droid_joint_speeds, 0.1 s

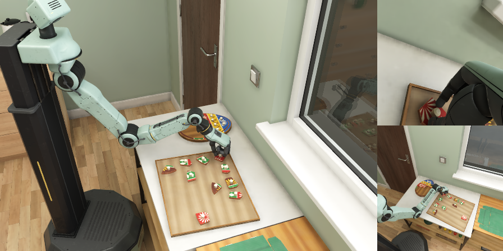R joints -5 28 88 -6 -80 9, 748 60 789, 0 0 -100, 100 -8 0, 10, tips 20 35 149, 21 77 150, 8 52 89, -13 48 80. Torso joints 530. Base. Camera 762 -1345 2025, -10 79 -60, 99 11 -2

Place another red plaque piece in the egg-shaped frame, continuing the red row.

[0.00, 0.00, 0.00, 0.00, 0.00, 0.00, 0.94, -0.006, 0.027, 0.000, 0.001, -0.024, 0.000, 0.000, 0.000, 0.000, 0.000, 0.000, 0.000, 0.000, 0.000, 0.000, 0.00]
